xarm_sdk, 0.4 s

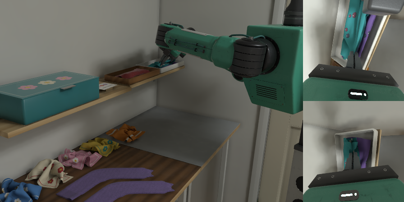R 882 -185 355, 64 -2 -77, -70 -43 -57, 3. L 816 -43 359, 59 7 -80, -74 -36 -57, 2. Base. Camera -526 1200 689, 72 -63 -30, -65 -76 3
right.set_servo_cartesian([882.3, -184.5, 354.9, -143.2, -16.5, -70.6])
right.set_gripper_position(21)
left.set_servo_cartesian([816.5, -42.9, 359.4, -144.5, -9.1, -70.4])
left.set_gripper_position(18)
base.move(0.0, 0.0, 0.0)

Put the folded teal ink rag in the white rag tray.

right.set_servo_cartesian([883.5, -184.5, 354.7, -143.2, -16.6, -70.7])
right.set_gripper_position(8)
left.set_servo_cartesian([820.4, -40.6, 359.0, -144.2, -8.7, -70.4])
left.set_gripper_position(0)
base.move(0.0, -0.1, 0.0)
